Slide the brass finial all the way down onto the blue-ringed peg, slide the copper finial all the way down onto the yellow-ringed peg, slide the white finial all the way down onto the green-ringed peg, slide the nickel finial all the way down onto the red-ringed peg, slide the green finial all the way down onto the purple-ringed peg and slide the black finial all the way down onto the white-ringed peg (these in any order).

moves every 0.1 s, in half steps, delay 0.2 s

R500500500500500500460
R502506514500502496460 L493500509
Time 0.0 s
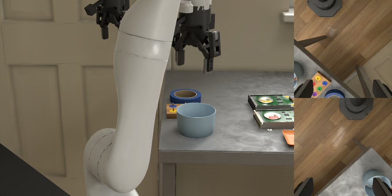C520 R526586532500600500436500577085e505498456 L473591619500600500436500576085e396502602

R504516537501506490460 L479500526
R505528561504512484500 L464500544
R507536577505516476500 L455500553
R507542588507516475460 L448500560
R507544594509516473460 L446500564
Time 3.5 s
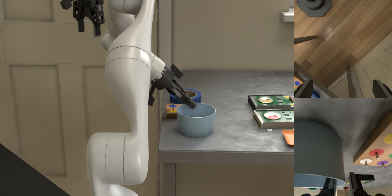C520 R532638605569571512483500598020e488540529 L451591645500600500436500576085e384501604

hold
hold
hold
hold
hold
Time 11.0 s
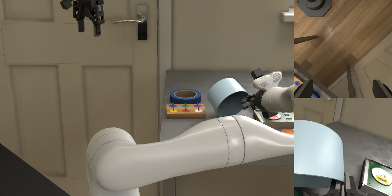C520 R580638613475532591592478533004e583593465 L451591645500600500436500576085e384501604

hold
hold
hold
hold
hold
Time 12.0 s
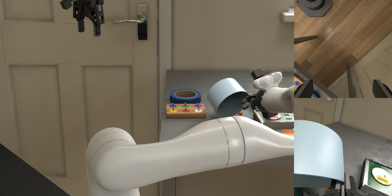C520 R579638613474532591592478533004e583593465 L451591645500600500436500576085e384501604

hold
hold
hold
hold
hold
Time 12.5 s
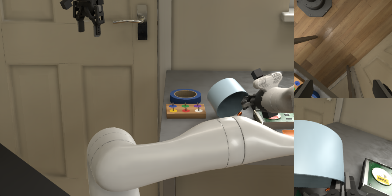C520 R579638613474532591592478533004e583593465 L451591645500600500436500576085e384501604

hold
hold
hold
hold
hold
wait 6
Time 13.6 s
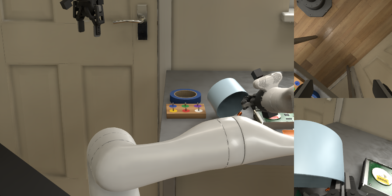C520 R579638613474532591592478533004e583593465 L451591645500600500436500576085e384501604

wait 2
R495482511489492493500 L500500500500492500500
R489466521475484487500 L500500500500484500500
R483458526470482484500 L500500500500476500500
R483472520470484482500 L502500500500470500500
R480482518472484480500 L502500500500470500500
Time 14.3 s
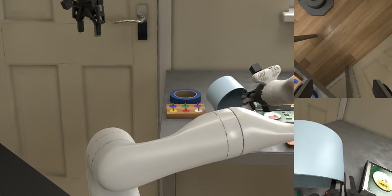C520 R578635615471541586588477541004e581583472 L451591645500600500431500572085e385501604

R476484517472484480500 L500500500500468500500
R472486515472484480500 L500500500500468500500
R470486512474484479500 L500500500500470500500
R467484510474484479500 L500500500500468500500
R463482510474482479500 L500498498500468500500
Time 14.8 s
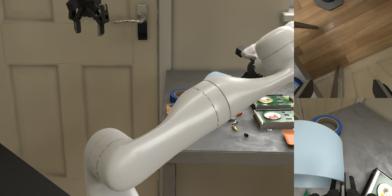C520 R572629619468567567576476560004e566566494 L451591645500600500412500548085e386500602

R461482507477482477500 L498500500500468500500
R461486503477484475500 L500500500500470500500
R460488501477484475500 L500500500500470500500
R458490499477482475500 L500500500500468500500
R456494497479482473500 L500500500500468500500
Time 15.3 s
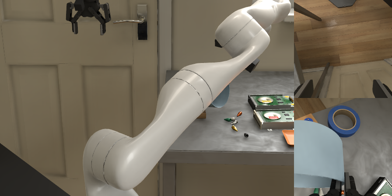C520 R563624621476586545560477576004e548562514 L451591645500600500402500519085e387500601

R455496492479482473500 L500500500500470500500
R457496493481484472500 L500500500500470498500
R455502490481484472500 L500500500500468500500
R457502489483482472500 L500500500500468500500
R457504487483482472500 L502500500500468500500
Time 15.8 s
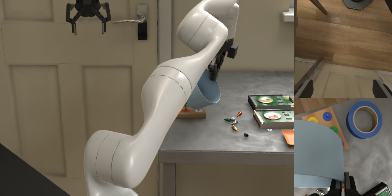C520 R551621620493597525541480589004e528562528 L451591645500600500401500489085e388500600

R460502485484484470500 L500500500500468500500
R460506485486484470500 L500500500500470500500
R462508485488484470500 L498500502502470500500
R464508483488484470500e456470499 L500500498500468500500
R464512483488482470500 L500500498500468500500
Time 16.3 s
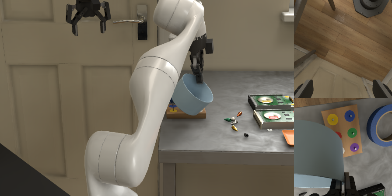C520 R539622616518598511521485597004e515551530 L451591645500600499409500458085e389500599

R466516484489482471500 L500500502500468500500
R470522484492484469500 L502500500500470498500
R474526483492484469500 L500500500500470500500
R476532483492484469500 L498500500500468500500
R480532485494484467500 L502500500500468500500
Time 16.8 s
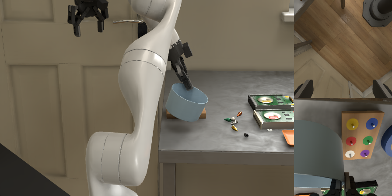C520 R530626612545589507501492600004e502543529 L451591645500600500426500433085e390499597

R482536486496484467500 L500500500502468500500
R485538488495484471500 L500500498500470500500
R493528493498490482500 L500498500500472500500
R498514498 L500500502500476500500
R500504498 L500500498500484500500
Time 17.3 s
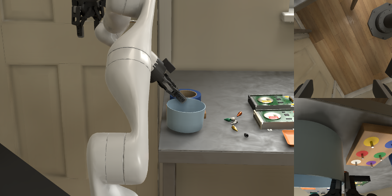C520 R525636608568573512484499599004e487542530 L451591645500600500450500413085e391499596

R500504500498500502500 L500500500500490500500
hold
R500502500
L500500500500500500500
hold
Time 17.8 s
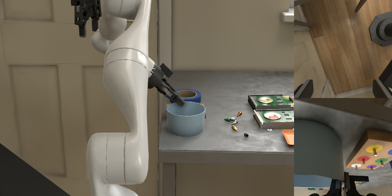C520 R525638608569571512482500598004e486543531 L451590645500600500463500407085e391499596

R500500500500500500514
hold
hold
hold
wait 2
R500498500 L504502498500498498460
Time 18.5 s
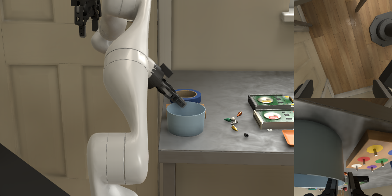C520 R525638608569571512483500598020e486543531 L451591645500600500463500407085e391499596

R500488500 L523504493495486493460
R500472500 L548508486490474487460
R500456500 L575516477486470484500
R504450497500500502496 L594518471486470484500
R533462480503506512500 L602520470484470486460
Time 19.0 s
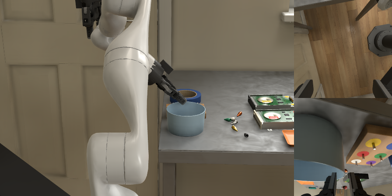C520 R525634608569571512482500598020e486542530 L458592643507600495476497403084e392500597

R563480459503512527500 L602520470484470486460
R581500449502516532500 L603522468484470486464
R576510451502516532500 L601522468482470486500
R575514451502516532500 L600522472479470487500
R581514447502516532500 L602524470479472487500
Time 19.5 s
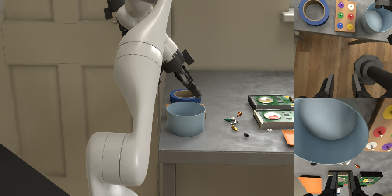C520 R538628599556583508492496600016e499532521 L487598635523596484504482402021e403505604

R579520449500516534500 L601526468479472487500
R576524451498518534500 L600528470477472489500
R575530451498518532500 L598532472477472489500
R572534452498518532500 L598534472477472489500
R562538457496518532500 L596538469475474491500
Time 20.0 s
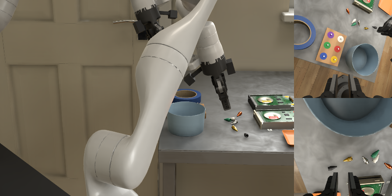C520 R559633585529596501509496599016e524532511 L515605627538589473528461412017e416513611

R548538468496518530500 L592544473475474491500
R528536481495514524500 L575548477473476491500
R515526490496516518500 L558546483475476493500
R502516498499534508500e502522514 L533536494481482494500
R502506498500556500500e476494519 L515522496487490494500
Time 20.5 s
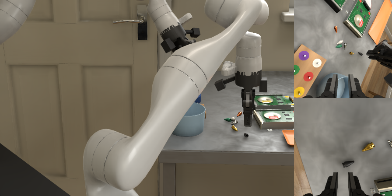C520 R572642577503600496525504597016e543545508 L539617619551578463544440434017e430525618

R498498502500564496500e461484523 L506516503490490497500
R500498500500566496500e457484525 L502512500
R500502498498568496500e456488527
R500500500498568496500e456492527 L502496502500500498500
R500496502500568496500e454494527
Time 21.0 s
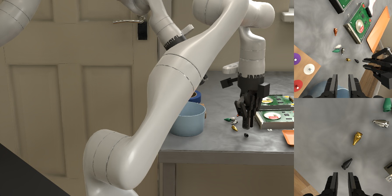C520 R572644576500600495573504569016e537545513 L542622618556573461548432444017e432530623

R502500498500568496500e456498529
R500502500500566496500e456504529
R500500502500548496500e467506522
R500500500500520498500
hold
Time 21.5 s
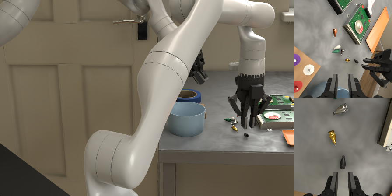C520 R572644577500600495599501511016e525545521 L542622618557572460548432444017e431530623

hold
R500500500
R500508498500500500500
R498520496
R498526496
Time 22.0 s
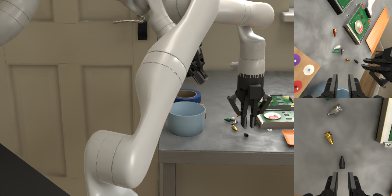C520 R572644576500600495600500507016e523545522 L542622618557572461548432444017e431530623

R496526498
R498522500500502500500
R498520500
R500514500
R500508500
